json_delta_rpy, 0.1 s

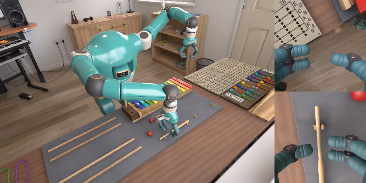R 610 -83 39, 0 0 -100, -100 9 0, 21, tips 0 -19 130, 12 19 131, -12 19 131. L 338 423 182, -1 -2 -100, -64 -77 2, 28, tips 0 24 129, 12 -22 131, -12 -22 130. Base. Camera 956 -511 662, -66 49 -57, 64 77 -7

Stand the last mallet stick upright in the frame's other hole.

{"right": {"grip": 0.16}, "left": {"position": {"x": -0.7, "y": 12.1, "z": -2.0}, "rotation": {"roll": -0.2, "pitch": 0.3, "yaw": 2.2}}}
